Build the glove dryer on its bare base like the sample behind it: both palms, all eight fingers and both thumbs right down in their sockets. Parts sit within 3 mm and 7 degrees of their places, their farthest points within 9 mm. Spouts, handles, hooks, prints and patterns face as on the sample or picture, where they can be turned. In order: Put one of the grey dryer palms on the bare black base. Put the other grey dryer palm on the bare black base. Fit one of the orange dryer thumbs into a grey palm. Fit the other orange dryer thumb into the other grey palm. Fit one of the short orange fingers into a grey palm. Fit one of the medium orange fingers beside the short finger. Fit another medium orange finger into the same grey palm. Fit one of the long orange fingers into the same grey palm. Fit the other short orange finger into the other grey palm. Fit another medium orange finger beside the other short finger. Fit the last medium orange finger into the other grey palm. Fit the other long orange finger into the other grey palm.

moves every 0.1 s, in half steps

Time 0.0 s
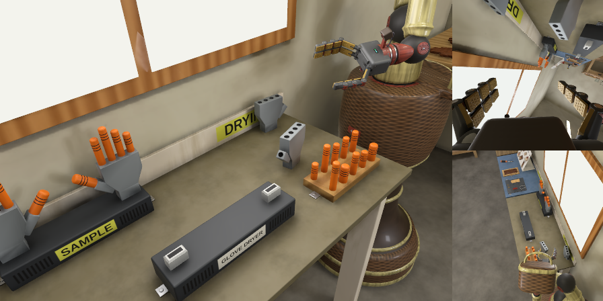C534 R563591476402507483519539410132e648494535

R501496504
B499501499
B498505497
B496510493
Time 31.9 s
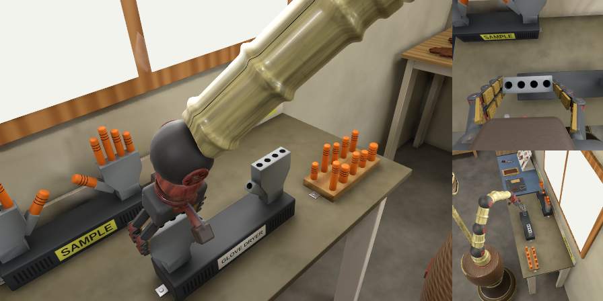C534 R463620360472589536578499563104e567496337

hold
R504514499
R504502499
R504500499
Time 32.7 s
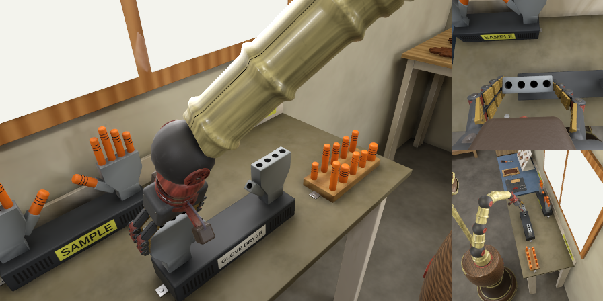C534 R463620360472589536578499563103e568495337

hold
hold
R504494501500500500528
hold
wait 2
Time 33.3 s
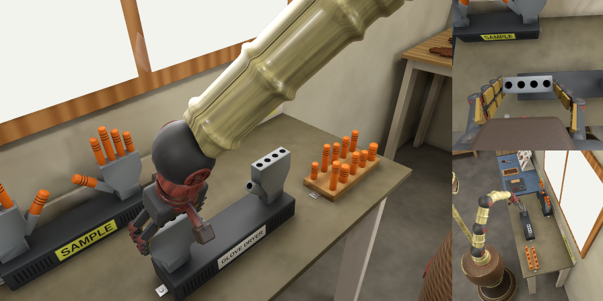C534 R463620360472589536578499563104e568495337

hold
R504496499
hold
hold
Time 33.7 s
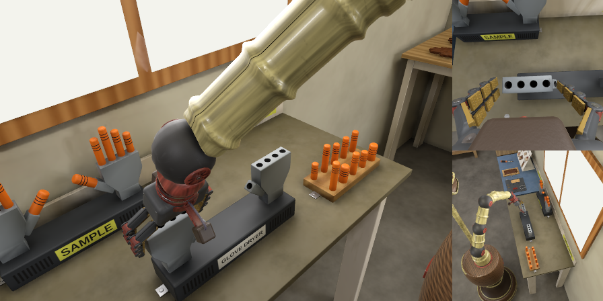C534 R463620360472589536578499563131e568495337

hold
hold
R504494499
R505486496
R507472494499500498500
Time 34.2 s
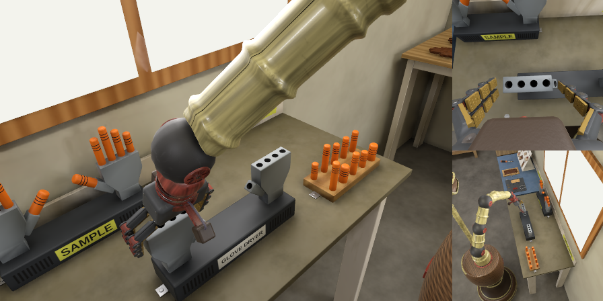C534 R463619360472589536578499563131e568495337

R510452491
R512440490
R510448491
R509468495
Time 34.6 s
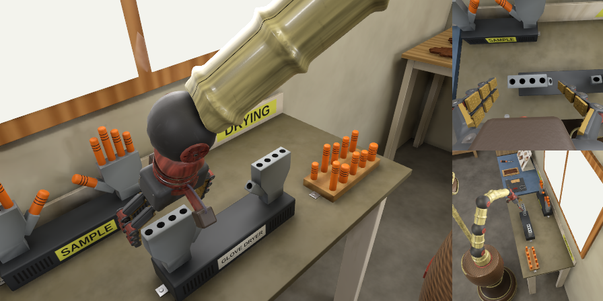C534 R465609358472589536578499563131e573491336

R503486497
R502494499
hold
hold
hold
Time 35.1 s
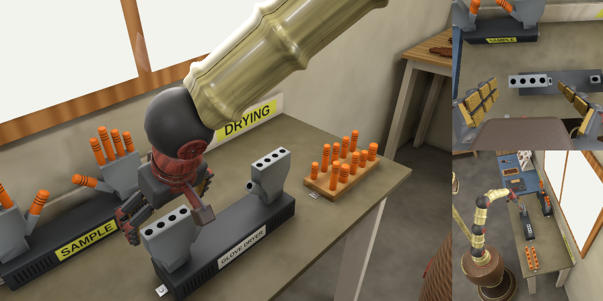C534 R464608358473589536578498563131e574491336

hold
R514494506498500501460
R528490517498498501460
R553484533500496500460
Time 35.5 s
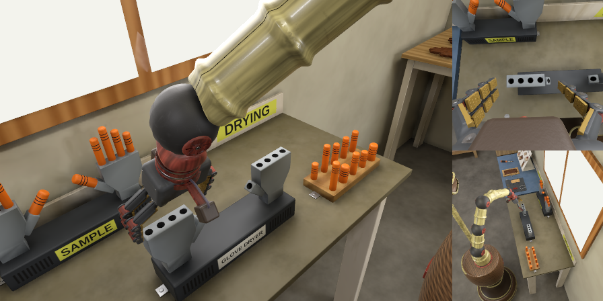C534 R466608359473590535577499563131e576489337

R575480546500494500500
R593482557500494500500
R598486562500494500500
R599494564499494498460
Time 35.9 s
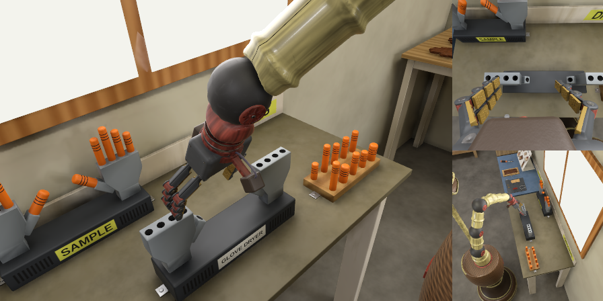C534 R483605370470589533574500567118e590481341

R599498564499494498460
R599500566499492498460
R601502565499492498460
R602504563499492498460
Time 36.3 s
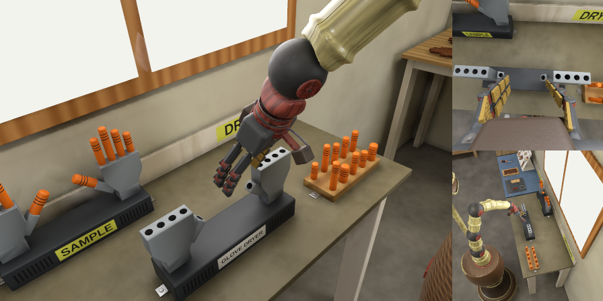C534 R503606383469590531570500571081e604476345

R601506564499492498460
R601508564499492498461
R599510564499492496500
R601512564501492496500
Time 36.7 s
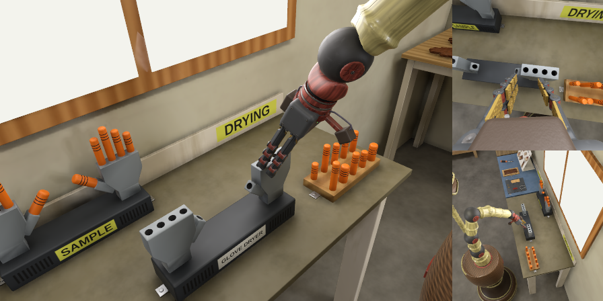C534 R522608395467590528566501575045e616473347

R599512564501492498500
R598512562499490498500
R596512563499490498500
R596514563499490498500e523502508
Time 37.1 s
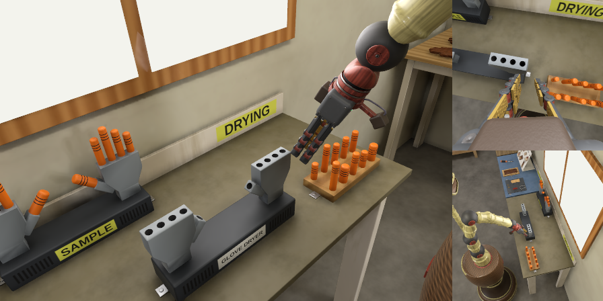C534 R542611408466591525560501580033e624472349

R596516561501492498500
R598518560501492498500
R599518564501490498500
R601522565499490498500
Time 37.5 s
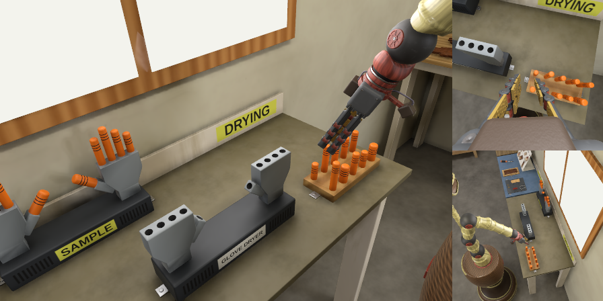C534 R560614420465591523555500583033e629473351

R601524565499492498500
R601526564499492496500
R598526562501492496500
R598528562501492498500
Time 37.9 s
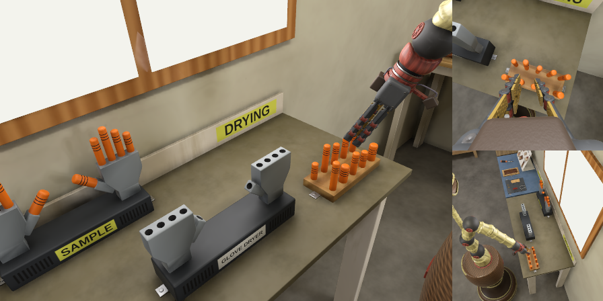C534 R580620433464591520550501586033e631476357

R596530561501492498500
R593532557501492496500
R583532554501494496500
R563528541499496498500
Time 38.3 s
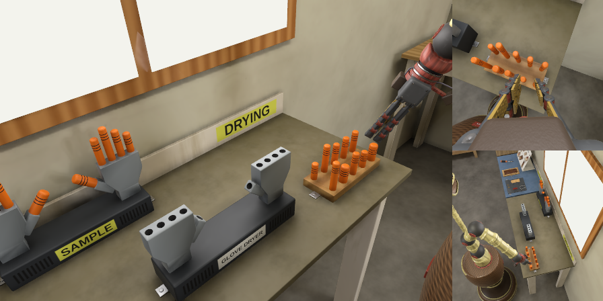C534 R598626444464592518546501589033e634480368

R540520526
R519510509501498498500
R506502500
hold
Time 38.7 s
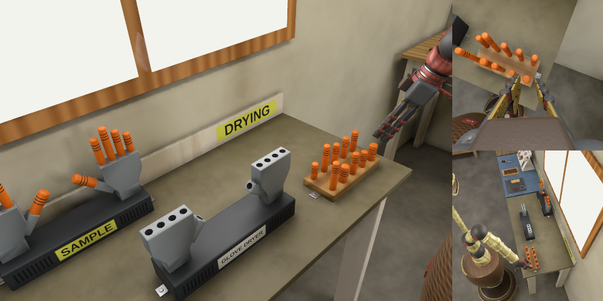C534 R604629448464592517544500590033e635482373

hold
hold
hold
hold
R499498496
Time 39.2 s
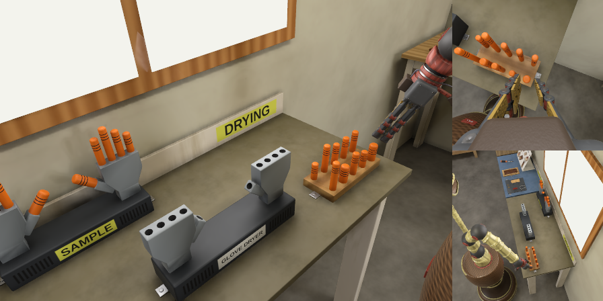C534 R604629448465592518544500590033e635482373

R497498497
hold
hold
hold
R499508496
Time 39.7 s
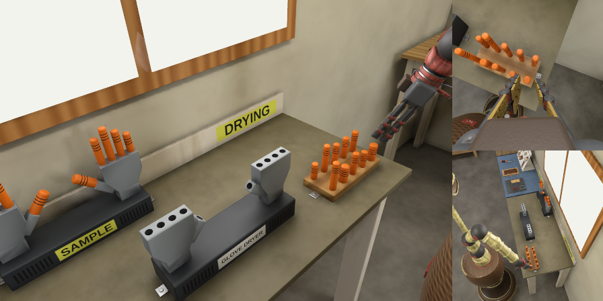C534 R603629448465592518544500590033e635482373

R495524497
R490546501
R488558503
R490552501
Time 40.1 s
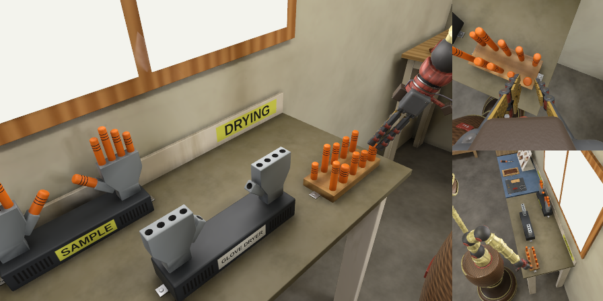C534 R602638449465592517544500590033e633487379

R494534500
R498514499
hold
hold
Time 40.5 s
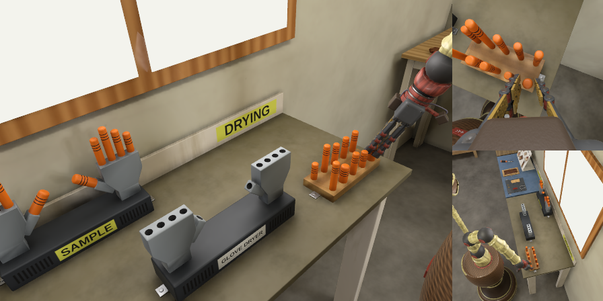C534 R601643449465592517544500590033e633490382

hold
hold
R499498498500500500482
hold
hold
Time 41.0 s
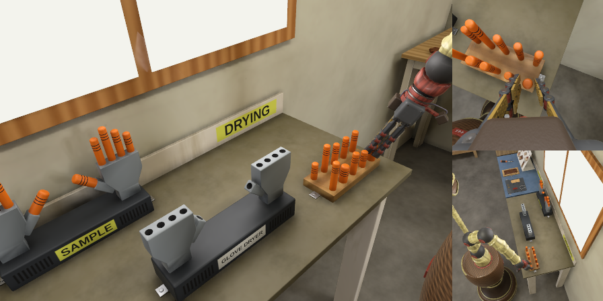C534 R601643449465592517544500590033e633490382

hold
hold
hold
hold
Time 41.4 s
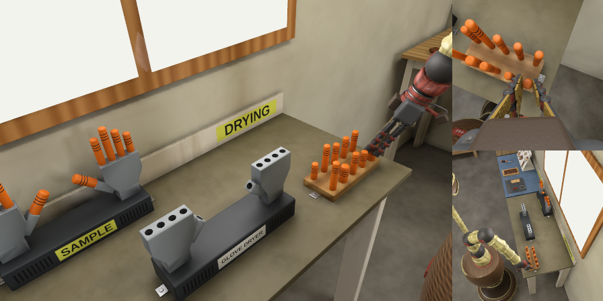C534 R601643449465592517544500590023e633490382

hold
R501496498500500500492
hold
R501490498
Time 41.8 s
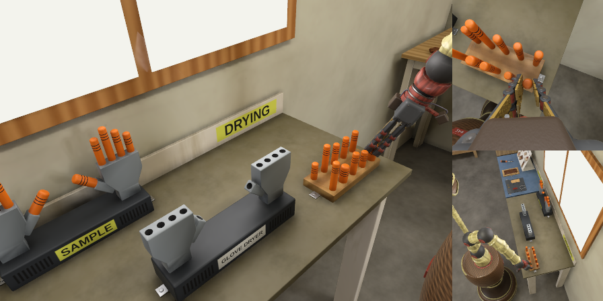C534 R601643449465592517544500590022e633490382

R499478498
R499454496499502502500
R496426493497502503500
R486406485493504504500
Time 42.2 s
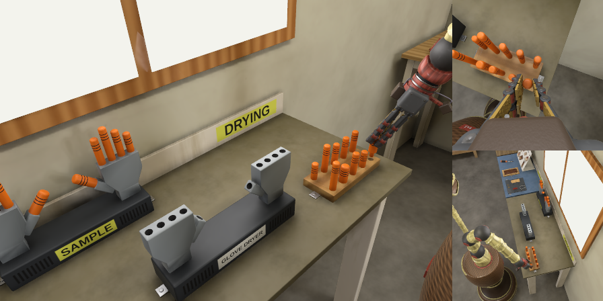C534 R600633448464592517546502589022e634486377

R467400472489506505500
R448406456485506506500
R435418445486508508500
R425430438484508509500
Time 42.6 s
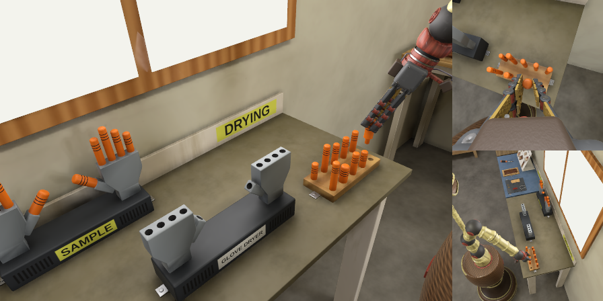C534 R590615440461591511550511586022e633478363

R417442432484508511500
R414450430482508511500
R412460429483510513500
R410466429483510513500
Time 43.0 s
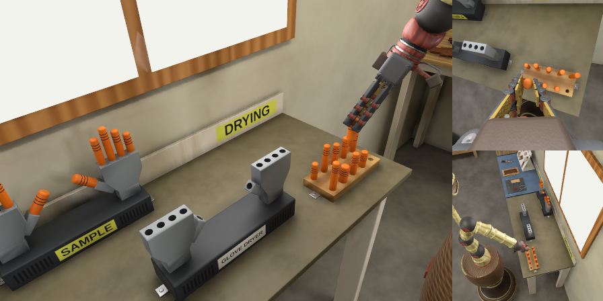C534 R572606427455589504555524580022e633475352

R408472430483510513500
R408476430481510514500
R406480430481510515500
R404484431483510515500
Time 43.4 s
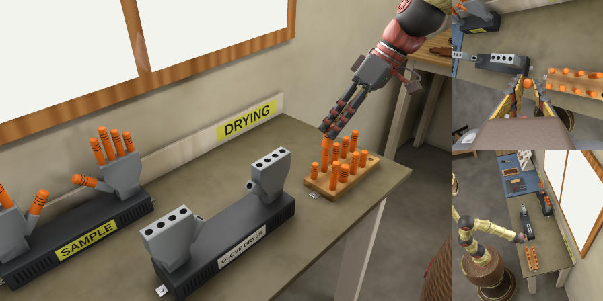C534 R553602413448586498558537573022e632474349

R404488431483510515500
R405490433484510517500
R403494433484510517500e473504516
R403498435484510517500e465506518
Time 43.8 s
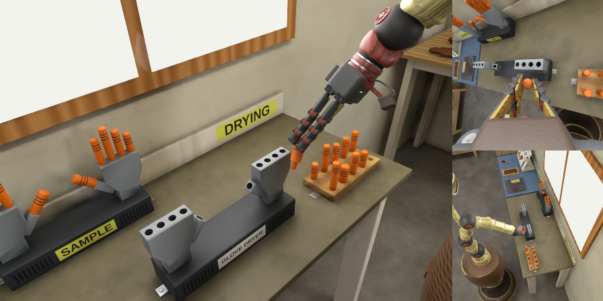C534 R534601400440580493559549564022e629475349

R402502438483508515500e458510520
R402506440486508516500e452516522
R400508445486510516500
R400514447488510516500
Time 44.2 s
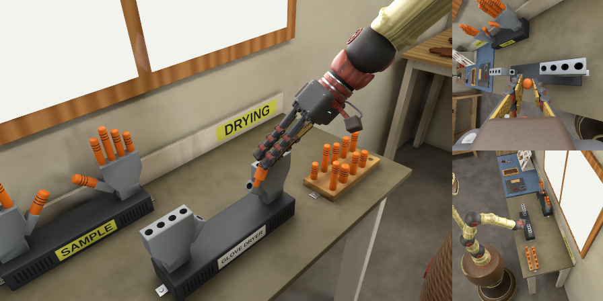C534 R513603389433573490558561555022e621477352

R399520451487508514500
R403526458489508513500
R409532471491508513500
R427532483492506510500
